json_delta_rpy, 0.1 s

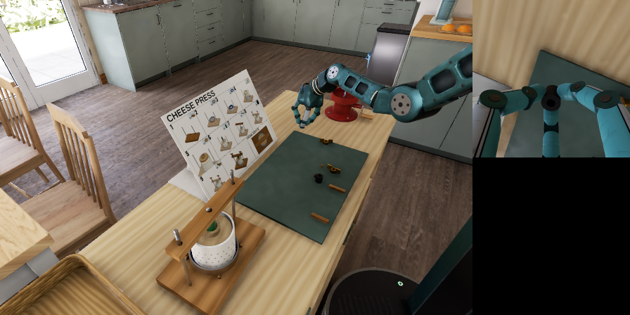R 367 -492 78, 13 -11 -98, -75 64 -17, 16, tips 0 -16 151, 15 8 152, -14 8 152. Base. Camera 542 436 626, 7 -79 -61, -100 -7 -3

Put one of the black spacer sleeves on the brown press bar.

{"arm": {"position": {"x": 8.7, "y": 17.4, "z": 9.9}, "rotation": {"roll": 0.2, "pitch": -0.1, "yaw": 2.8}, "grip": 0.01}}
